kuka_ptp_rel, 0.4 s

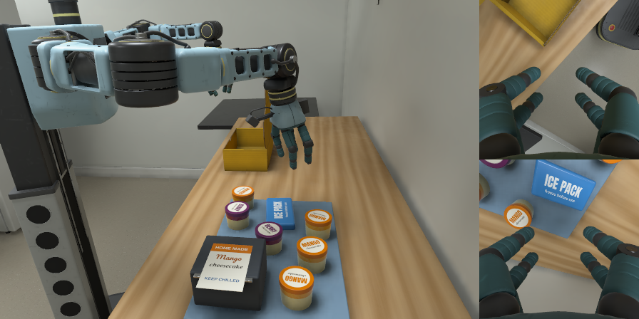R joints 89 60 -92 97 83 -78 -53, 535 -292 181, 18 2 -98, -3 100 1, 57, tips 19 -37 131, 19 36 131, -19 36 131, -19 -36 131. L joints 106 67 -103 105 96 -87 55, 473 306 236, 5 -2 -100, -96 -29 -5, 40, tips 19 27 131, 19 -29 131, -19 -29 131, -19 29 131. Torso joints 733. Base. Camera 258 -965 474, 20 90 -38, 97 -24 -6

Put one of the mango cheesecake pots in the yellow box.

R: PTP_REL {A1 -3.95, A2 3.84, A3 -0.67, A4 -9.09, A5 0.70, A6 8.68, A7 -13.08}
R: GRIP(59.4)
R: SET_thumb({thumb_x 0.0, thumb_y -8.7, thumb_z 1.0})
R: SET_index({index_x 0.0, index_y 14.1, index_z 2.0})
R: SET_middle({middle_x 0.0, middle_y 14.1, middle_z 2.0})
R: SET_ring({ring_x 0.0, ring_y -14.1, ring_z 2.0})
L: PTP_REL {A1 -1.66, A2 -3.30, A3 -1.55, A4 -3.78, A5 -0.87, A6 4.30, A7 -29.39}
L: GRIP(32.1)
L: SET_thumb({thumb_x 0.0, thumb_y -2.7, thumb_z 0.0})
L: SET_index({index_x 0.0, index_y -1.3, index_z -0.1})
L: SET_middle({middle_x 0.0, middle_y -1.3, middle_z -0.1})
L: SET_ring({ring_x 0.0, ring_y 1.3, ring_z -0.1})
SET_torso({t1 -2.8})
